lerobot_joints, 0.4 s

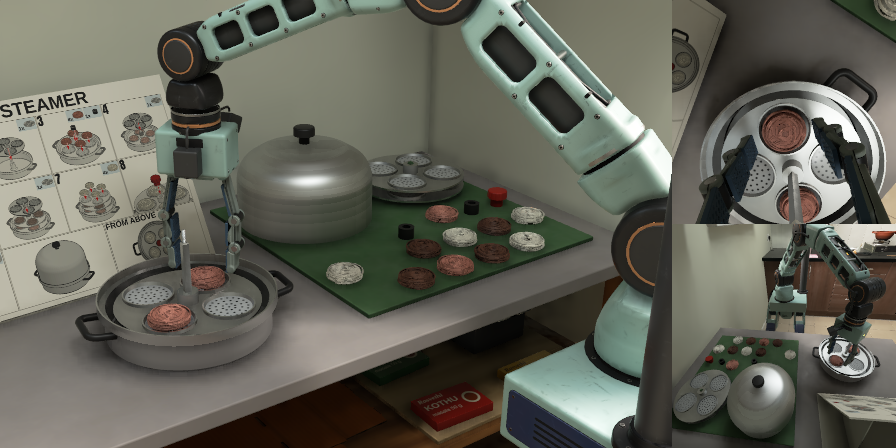R joints -27 41 3 73 -2 66 76, 552 287 86, 0 1 -100, -72 -69 0, 68. Torso joints 212. Base. Camera -507 824 636, 75 -54 -40, -58 -81 0
{"j1.pos": -26.8, "j2.pos": 40.7, "j3.pos": 3.1, "j4.pos": 73.3, "j5.pos": -1.9, "j6.pos": 65.9, "j7.pos": 76.3, "grip.pos": 50, "t1.pos": 212.3, "forward.pos": 0.0, "left.pos": 0.0, "turn_left.pos": 0.0}

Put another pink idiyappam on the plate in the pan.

{"j1.pos": -26.0, "j2.pos": 35.1, "j3.pos": 2.9, "j4.pos": 68.7, "j5.pos": -1.4, "j6.pos": 75.9, "j7.pos": 75.1, "grip.pos": 52, "t1.pos": 212.3, "forward.pos": -0.2, "left.pos": 0.0, "turn_left.pos": 0.0}
